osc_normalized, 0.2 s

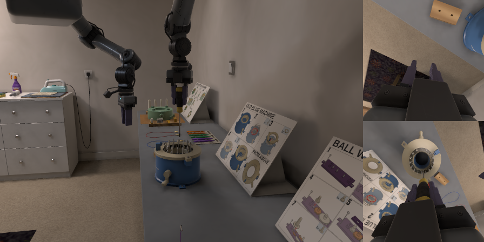R 451 -19 304, 0 0 -100, -73 68 0, 30. L 309 215 189, 0 0 -100, 0 -100 0, 36. Base. Camera -71 -932 473, 49 84 -23, 87 -50 1

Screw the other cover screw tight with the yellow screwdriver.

[0.028, 0.081, 0.002, -0.001, 0.004, 0.591, 1.00, 0.000, 0.000, 0.000, 0.000, 0.000, 0.000, 0.23, 0.000, 0.000, 0.000]
